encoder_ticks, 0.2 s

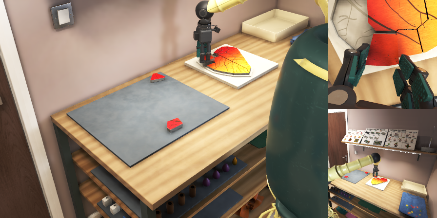R joints 120 43 36 88 -64 -61 -27, 819 -391 68, 0 0 -100, -81 58 1, 55. Torso joints 595. Base. Camera -217 861 855, 60 -57 -56, -70 -71 -3
3418,2539,2459,3051,1324,1349,1744,55,595,0,0,2048

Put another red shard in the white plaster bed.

3418,2538,2456,3052,1319,1353,1745,47,595,0,0,2048
